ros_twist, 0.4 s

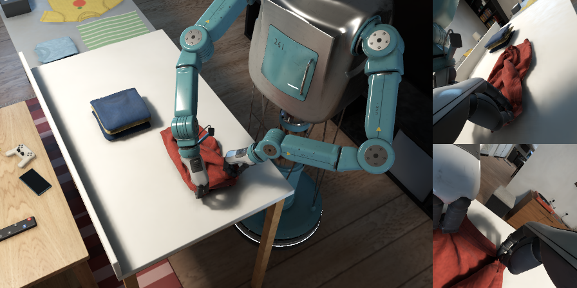R 527 47 30, -1 -5 -100, 38 92 -5, 0, tips 13 49 120, 22 55 124, 3 56 125. L 393 75 30, -1 1 -100, -58 81 1, 0, tips 17 -43 122, 22 -56 125, 5 -50 122. Base. Camera 1027 643 1171, -45 -47 -76, -75 66 3

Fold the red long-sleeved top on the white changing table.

right_twist: {linear: {x: -0.006, y: -0.039, z: 0.064}, angular: {x: 0.07, y: -0.02, z: 0.08}}
right_gripper: {position: 0.000}
right_thumb: {thumb_x: 0.000, thumb_y: 0.000, thumb_z: 0.000}
right_index: {index_x: 0.000, index_y: 0.000, index_z: 0.000}
right_middle: {middle_x: 0.000, middle_y: 0.000, middle_z: 0.000}
left_twist: {linear: {x: -0.010, y: -0.037, z: 0.062}, angular: {x: 0.04, y: 0.04, z: -0.22}}
left_gripper: {position: 0.000}
left_thumb: {thumb_x: 0.000, thumb_y: 0.000, thumb_z: 0.000}
left_index: {index_x: 0.000, index_y: 0.000, index_z: 0.000}
left_middle: {middle_x: 0.000, middle_y: 0.000, middle_z: 0.000}
cmd_vel: {linear: {x: 0.000, y: 0.000}, angular: {z: 0.000}}
